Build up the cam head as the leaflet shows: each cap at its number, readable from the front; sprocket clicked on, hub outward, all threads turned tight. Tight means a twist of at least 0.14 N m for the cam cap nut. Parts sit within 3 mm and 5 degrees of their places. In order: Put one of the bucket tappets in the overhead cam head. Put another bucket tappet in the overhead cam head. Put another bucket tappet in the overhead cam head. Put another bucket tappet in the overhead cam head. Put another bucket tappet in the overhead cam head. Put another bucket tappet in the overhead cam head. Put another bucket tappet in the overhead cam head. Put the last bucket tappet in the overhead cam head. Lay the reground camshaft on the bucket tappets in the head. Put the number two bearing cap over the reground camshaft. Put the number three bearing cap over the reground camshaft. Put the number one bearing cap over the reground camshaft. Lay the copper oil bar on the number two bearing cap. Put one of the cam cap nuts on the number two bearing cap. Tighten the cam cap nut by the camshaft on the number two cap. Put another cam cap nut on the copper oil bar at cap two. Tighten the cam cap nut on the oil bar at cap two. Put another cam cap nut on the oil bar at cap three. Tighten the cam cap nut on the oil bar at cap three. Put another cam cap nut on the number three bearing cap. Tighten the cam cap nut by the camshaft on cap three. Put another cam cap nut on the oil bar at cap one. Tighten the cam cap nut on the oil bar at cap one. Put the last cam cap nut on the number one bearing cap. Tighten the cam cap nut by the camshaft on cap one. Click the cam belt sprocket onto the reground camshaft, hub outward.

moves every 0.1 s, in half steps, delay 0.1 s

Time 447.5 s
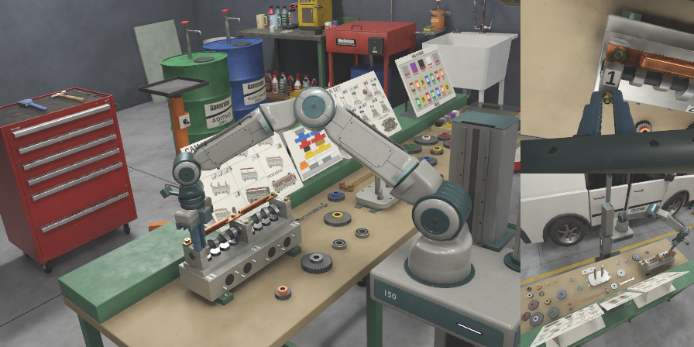C524 R440686557500600500545500590012e523597562

R502500500500504500500
R502500502500524500500
R502500502500550500500
R502500502500582500500
R502500502502608500500
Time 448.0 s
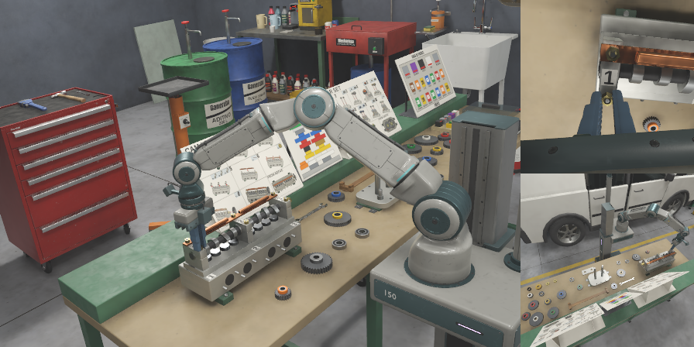C524 R440686557500600500565500576012e523596560

R502500500502620500500
R502500500502622500500
R500500500502620498500
R500498498500620498500
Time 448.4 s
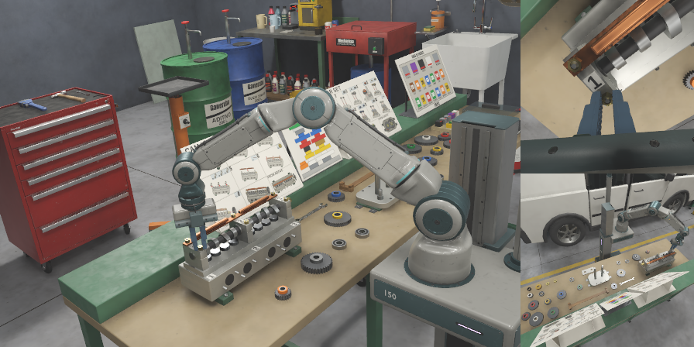C524 R440686557500600500600500501012e521593553

R500498498500620500500e495494473
R500498498502620500500
R500498498502620500500
R500498500502622500500
